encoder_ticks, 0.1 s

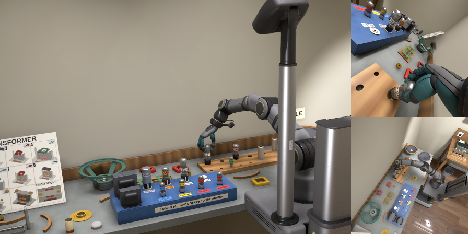R joints -1 57 10 51 30 70 -92, 591 164 96, 0 0 -100, 3 100 0, 24, tips 13 20 105, 18 55 106, 3 57 106. Torso joints 531. Base. Camera -1118 843 793, 92 -29 -28, -31 -95 -5
2033,2701,2162,2625,2394,2839,998,24,13,20,105,18,55,106,3,57,106,531,0,0,2048

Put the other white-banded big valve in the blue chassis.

2032,2653,2162,2656,2396,2840,1026,9,13,27,103,18,53,105,3,54,104,531,0,0,2048
